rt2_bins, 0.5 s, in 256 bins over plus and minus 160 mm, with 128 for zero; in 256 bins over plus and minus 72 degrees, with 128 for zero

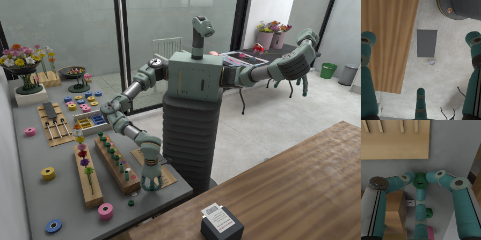R 521 -99 28, 0 0 -100, 96 27 0, 21, tips 0 -19 146, 16 9 146, -16 9 146. L 48 504 405, 0 0 -100, 0 -100 0, 142, tips 0 82 147, 71 -41 147, -71 -41 147. Base. Camera 1271 154 858, -85 -15 -51, -20 98 4

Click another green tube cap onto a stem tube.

0 117 76 199 128 128 138 247 128 135 124 120 123 122 135 123 122 128 128 128 128 128 128 0 128 128 128 128 128 128 128 128 128 128 128 128
